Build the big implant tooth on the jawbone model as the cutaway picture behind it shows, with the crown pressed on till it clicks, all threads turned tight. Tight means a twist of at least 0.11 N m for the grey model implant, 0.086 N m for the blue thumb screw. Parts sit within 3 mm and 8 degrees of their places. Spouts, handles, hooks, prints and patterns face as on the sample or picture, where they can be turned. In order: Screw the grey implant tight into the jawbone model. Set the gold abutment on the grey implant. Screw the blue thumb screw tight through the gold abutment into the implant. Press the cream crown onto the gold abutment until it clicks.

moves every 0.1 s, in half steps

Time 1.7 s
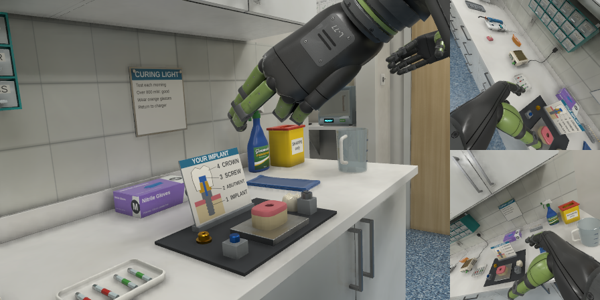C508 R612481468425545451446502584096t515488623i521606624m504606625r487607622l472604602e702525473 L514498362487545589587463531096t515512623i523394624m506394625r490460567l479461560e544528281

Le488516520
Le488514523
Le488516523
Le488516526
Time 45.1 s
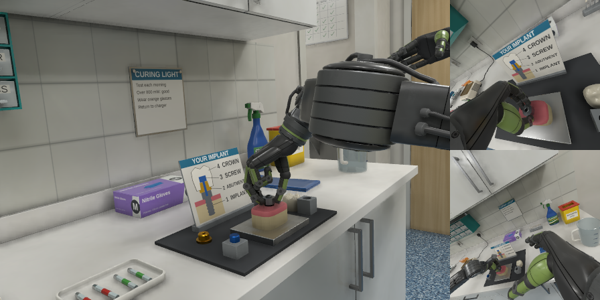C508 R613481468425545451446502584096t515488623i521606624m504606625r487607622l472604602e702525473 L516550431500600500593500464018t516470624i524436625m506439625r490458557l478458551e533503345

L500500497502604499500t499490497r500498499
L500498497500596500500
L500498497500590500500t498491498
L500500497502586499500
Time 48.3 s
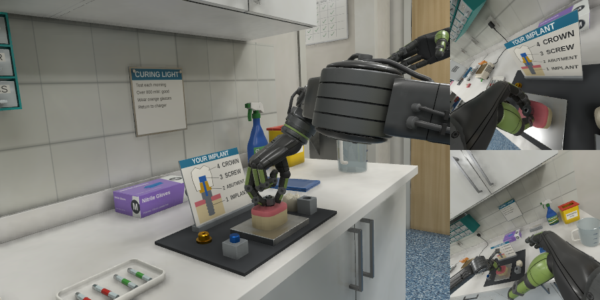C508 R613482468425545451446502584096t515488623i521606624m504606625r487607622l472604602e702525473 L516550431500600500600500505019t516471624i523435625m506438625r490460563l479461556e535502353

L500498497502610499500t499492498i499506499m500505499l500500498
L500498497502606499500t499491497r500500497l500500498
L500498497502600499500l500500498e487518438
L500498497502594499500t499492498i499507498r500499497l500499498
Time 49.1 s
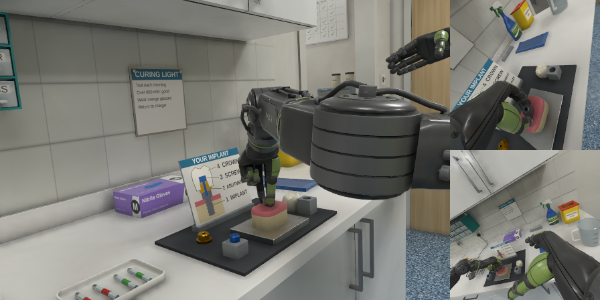C508 R612482468425545451446502584096t515488623i521606624m504606625r487607622l472604602e702525473 L516550431500600500513500401018t515470624i524435625m506438625r490459558l479459552e530511334

Re497500500 L500498497502584499500t500494498i499506498e506542557
L500498497500556497500t500498499i500502499m500502499
L502498496500516497500t500501500i500499500m500499500r500501500
L502498496497470500500t500503500i500497500m500497500
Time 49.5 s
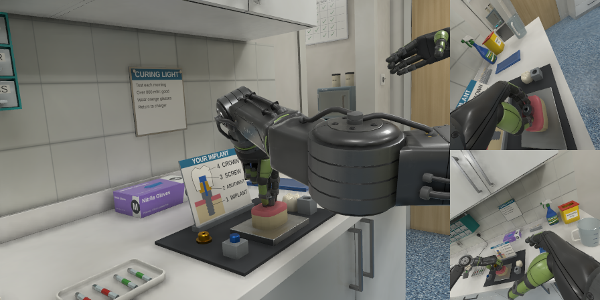C508 R612482469425545451446502584096t515488623i521606624m504606625r487607622l472604602e702525473 L515550432500600501465501406020t516470623i524434625m506437625r491459557l478459551e530517341

L503498495497432500500t500505500i500495500m500495500
L503498495500414500500t500506501m500492500r500500502l501502502
L503498497501412502500t500504501i500498500r500500506l500502506
L503498500500412500500
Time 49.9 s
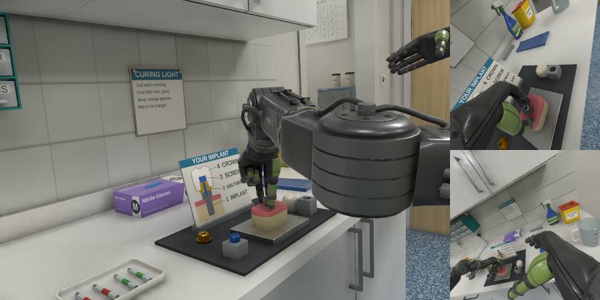C508 R613481468425545451446502584096t515488623i521606624m504606625r487607622l472604602e702525473 L516551431500600500523500403032t515476624i524429625m506429626r491460560l479461554e529514333

L504498502500408500500m500500499r500500503
L504498502500406500500m500501500r499500502
L503496500500400500500r499500502l501500502
L503496500500394500500m500501500
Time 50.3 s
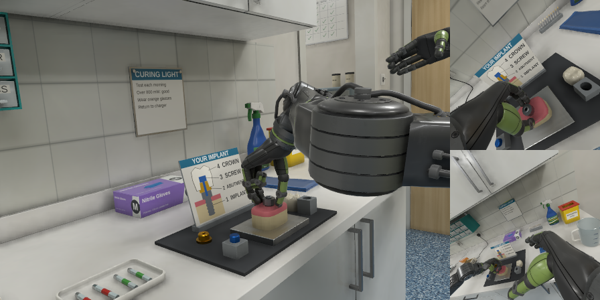C508 R612482468425545451446502584096t515488623i521606624m504606625r487607622l472604602e702526473 L516551431500600500581500441032t515477624i524429625m506429626r490460564l478461558e530511340

L502498499500390500500r500500502
L503498500497388500500t500497500i500503500m500503500l500500501
L504500499497390500500t500495500i500505500m500505500e542484603
L504500499497394500500t500495500i500505500m500505500e551464596
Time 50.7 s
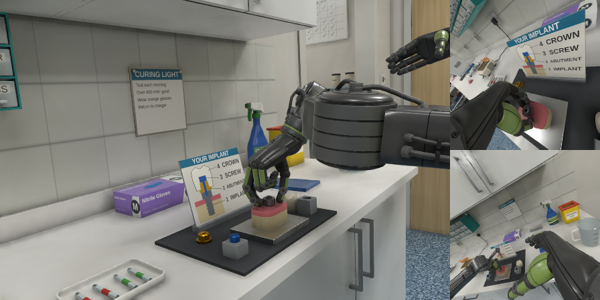C508 R613482468425545451446502584096t515488623i521606624m504606625r487607622l472604602e702525473 L516551431500600501598499520027t515474624i524432625m506432625r490460566l479461559e537509360

L503496497498424501500t500495500i500505500m500505500e542466566
L503496497500468500500t500498500i500501500m500501500
Lt500494498i499503499m500502499r500500499l500500499
Lt501490497i499505498m500504498r500500497l501500497
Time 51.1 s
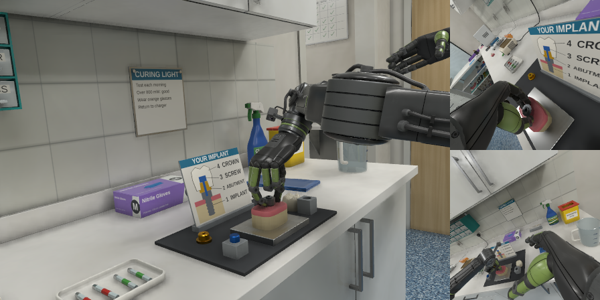C508 R613482468425545451446502584096t515488623i521606624m504606625r487607622l472604602e702525473 L516550431500600500585500552021t515471624i524435626m506436625r490460566l478461559e542504368

L500498497500502500500t501490497i499506498
L499498498500532500500t501490498m500504499r500500497l501499497e489482475
L499498496500576500500t501493498i499505499m500502499r500500497l501499497
L499498496502600499500i500504499
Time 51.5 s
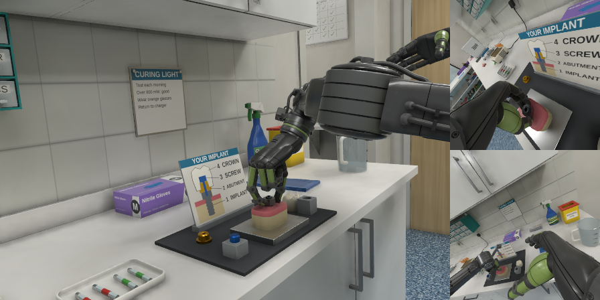C508 R613482469425545451446502584096t515488623i521606624m504606625r487607622l472604602e702525473 L516550432500600500593500536019t515470624i523435625m506437625r490460562l479460556e539502361

L499498496502608499500r500500497l500500498
L499496496502610499500t500492498i499505499l500500498
L500496497502610499500t500491498i499506499m500503500r500499497l500500498e475514411
L500496497503604500500m499503499l500499498
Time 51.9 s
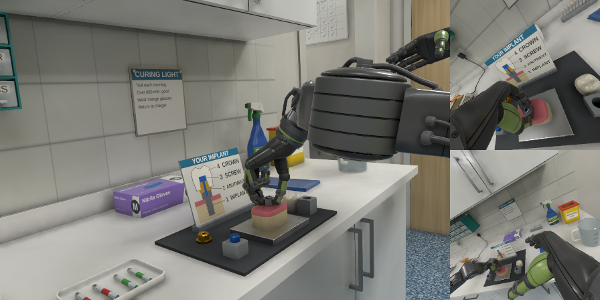C508 R612481468425545451446502584096t515488623i521606624m504606625r487607622l472604602e702525473 L516551431501600500590499456019t516469624i524435625m507437624r490460559l479460553e531504341

L500496497503596500500t499491498i499507498r500499498
L500498497502590499500r500499499l500499499
L499498498502588499500m500504499l500499499
L499496498502586499500
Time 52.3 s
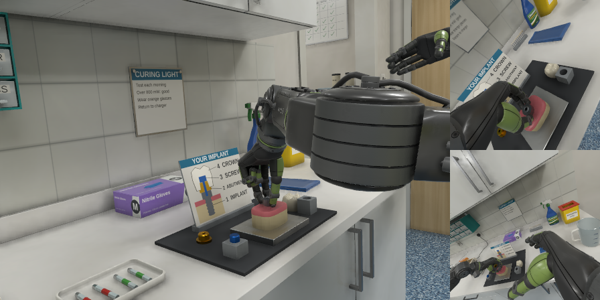C508 R612481468425545451446502584096t515488623i521606624m504606625r487607622l472604602e702525473 L516551431500600500530500405018t515469624i524434625m506437625r490458557l478459551e530509332

L502496499502584499500r499499499
L500496500499586498500e504532549
L502496499500574497500t500495499i500505499m500502499r500499500e506538557
L503498497502542499500t500499500i500501500m500501500r501500500
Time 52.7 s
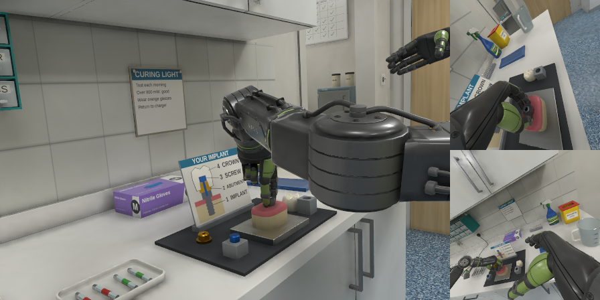C508 R612482468425545451446502584096t515488623i521606624m504606625r487607622l472604602e702525473 L515551432500600500470500405018t515469624i524434626m506437625r490458556l478458551e530516340

L502496496500500500500t500502500i500498500m500498500
L502496496498454501500t500504500i500496500m500496500r500501500
L502498496500422500500t500506500i500495500m500494500r500501502l500501501
L505498496500412500500i500496500m500495500r500503503
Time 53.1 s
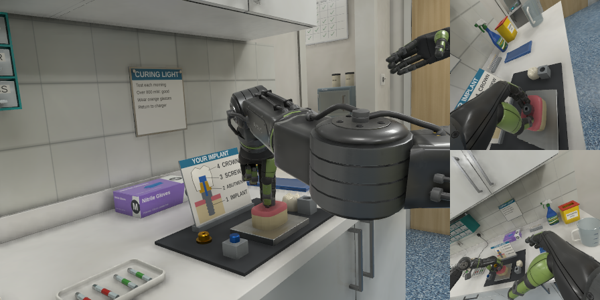C508 R613481468425545451446502584096t515488623i521606624m504606625r487607622l472604602e702526473 L515550431500600500488500401024t515472624i524431626m506434625r491458556l478458551e530516335

L504498499500412500500t500504500i500499500r500501506l501502505
L503498500500410500500l501501504
L503498500500404500500r500501503l501502504e503494529
L503498500500400500500r500500502l500501504
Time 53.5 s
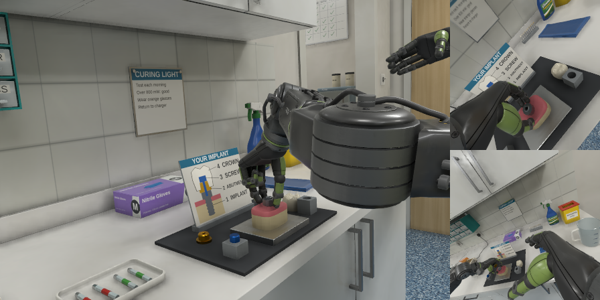C508 R612481468425545451446502584096t515488623i521606624m504606625r487607622l472604602e702526473 L516551431500600500561500421032t515476624i524429626m506430625r491460562l479461556e530513335

L503498500500394500500r500500502l500500504
L503498500500390500500r499500502e519480583
L503498500498390501500r499500502
L503496500497390500500t500495500i500506500m500505500e538486601
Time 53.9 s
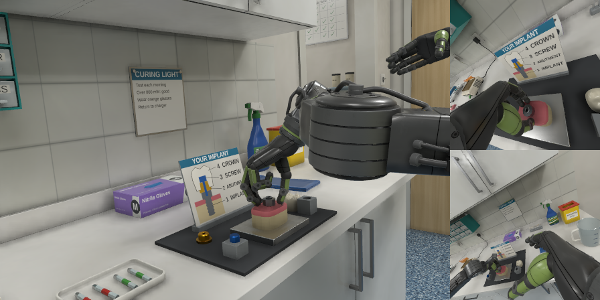C508 R612481468425545451446502584096t515488623i521606624m504606625r487607622l472604602e702525473 L516550431500600501598500479032t515476624i524429626m506430625r490460565l479461559e533510351

L504500499496390498500e548478601
L504498499497406500500i500507500m500505500e549468587
L503498497498446501500t500496500m500505500
L502498496t500499499i499502499m500501499
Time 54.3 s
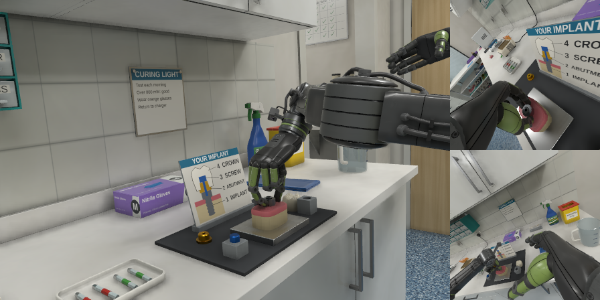C508 R613482469425545451446502584096t515488623i521606624m504606625r487607622l472604602e702525473 L516550432500600500586500551021t515472624i524435626m506435625r490460565l479461560e542505368

Lt501495499i499504499m500502499r500499499l500500499
Lt501491497i499506498m500503498r500500497l501500497
L500498497500514500500t501490498e498484491
L500498497500554500500t500489497i499507498m500503499r500500497e480472454
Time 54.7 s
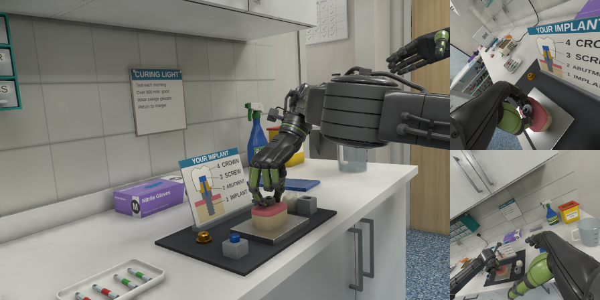C508 R613482468425545451446502584096t515488623i521606624m504606625r487607622l472604602e702525473 L516551431500600500587500548019t515470624i524436626m506437624r490460563l479461557e542504367

L499496496502590499500t500490498r500500497l501500498
L499498496502606499500m500503499l501500498
L499498496502610499500r500500497l500500498
L500496497502610499500r500499497l500500498
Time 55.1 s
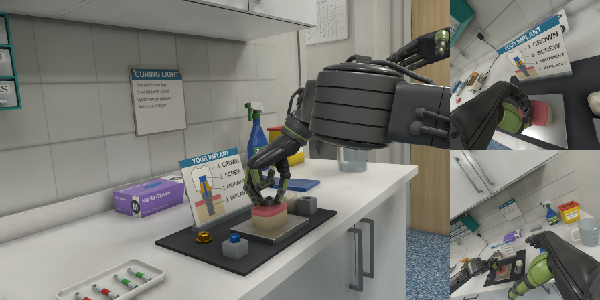C508 R613481468425545451446502584096t515488623i521606624m504606625r487607622l472604602e702525473 L516551431500600500597500476018t515470624i524436626m506437624r490460560l479461555e533503348

L500496497502608499500
L500496497502600499500r500499498l500499498
L500496497503594500500e491520455
L500496497503590500500
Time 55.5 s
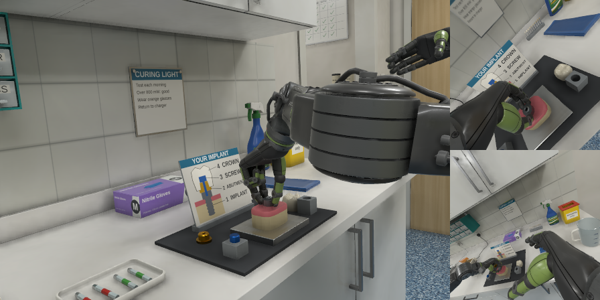C508 R612481468425545451446502584096t515488623i521606624m504606625r487607622l472604602e702525473 L516551431500600500553500415018t515469624i524435626m506437624r490459558l478460553e530508334

L500496497502586499500t500492498m500504499r500499499l500499498
L500496497502584499500
L500496500502586499500
L500496500502586499500t500494498i499508498r500499499e505542559
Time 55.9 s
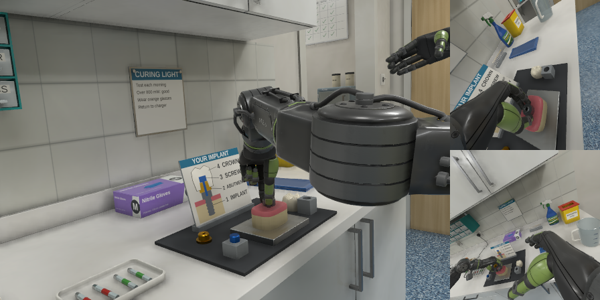C508 R612482468425545451446502584096t515488623i521606624m504606625r487607622l472604602e702525473 L515551431499600500490500400018t515469624i524435626m506437625r490458557l478459551e530513336

L503496497500560497500t500497499i500503499m500501499
L505498496499522498500t499501500i500499500m500498500r500501500
L503498495498474501500t499503500i500498500m500495501r500501501l500500501
L503498495498434501500t499501500i499503499m501499501r500502508l501502507
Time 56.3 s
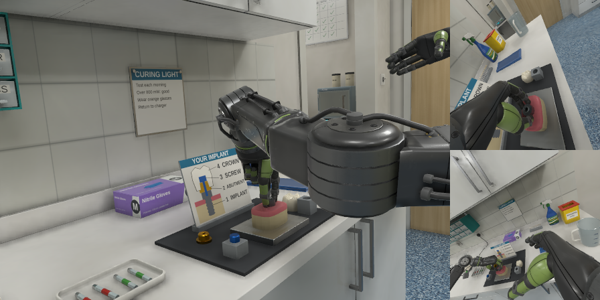C508 R612482468425545451446502584096t515488623i521606624m504606625r487607622l472604602e702525473 L515551431500600500473500404021t515470624i524432626m506435625r490459556l478459551e530517339

L502498496500416500500t500495499i499506499m500502500r500501509l501502508
L502498499500416500500t501490498i499508498m500506498r500500504l501501504
L500498497500442500500t501489497i499508498m500507497r500499498l500499498
L497498497m500508497l501500497
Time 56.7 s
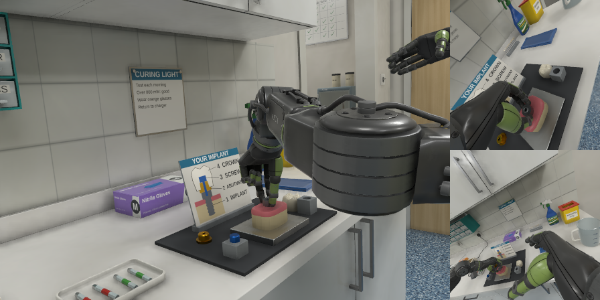C508 R613481468425545451446502584096t515488623i521606624m504606625r487607622l472604602e702525473 L516550431500600500528500404019t514469624i524436625m506434626r490459563l479460557e529514333

Lr500500497l501499498
Lr499500497l500499498
L497496497501502502500l500500498
L497498497500528500500r500499497l500500498
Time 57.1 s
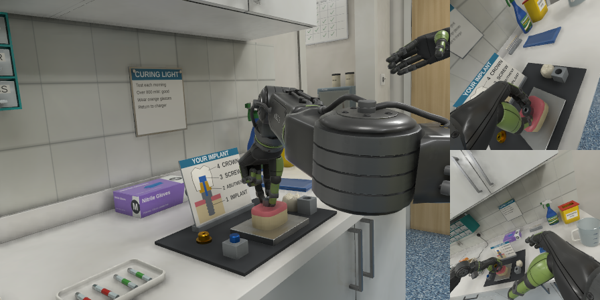C508 R613482468425545451446502584096t515488623i521606624m504606625r487607622l472604602e702525473 L516551431500600500529500404018t514469624i524436625m507434625r490459559l479459554e529514333

L496498498500564500500
L496498498500584500500
L497498500502586499500t499492498i499505499m500505499l500499499
L500498500502560499500t497497499i500503499m500501499
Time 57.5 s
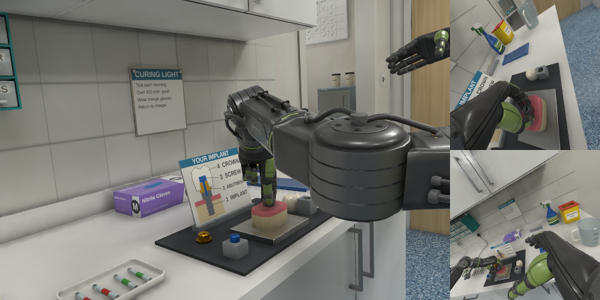C508 R612482468425545451446502584096t515488623i521606624m504606625r487607622l472604602e702525473 L515550431500600500475500403018t519469624i524434626m506437625r490458557l479459552e530517340

Lt498501500i500501500m500498500l500500501
L505498496500486500500t499503500i500499500m500495501r500500501l500501501
L502498496500458500500t499505500i500497500m500493501e495490473
L502496496500436500500
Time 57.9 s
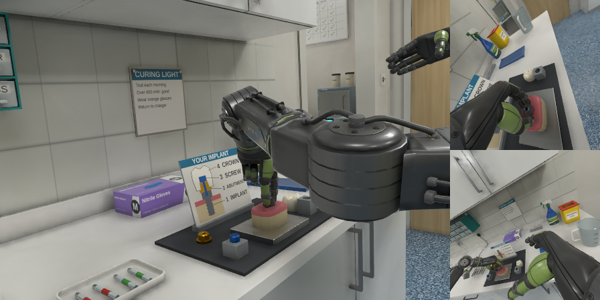C508 R612481468425545451446502584096t515488623i521606624m504606625r487607622l472604602e702525473 L515551431500600500474500403023t517471624i524433626m506434625r490458558l478460553e530517338

L503496497500420500500i500498500
L504498499500414500500i500498500r500501501l501500501
L503498500500412500500r500501502l501501502
L503498500500410500500t499502501r500502503l501502503
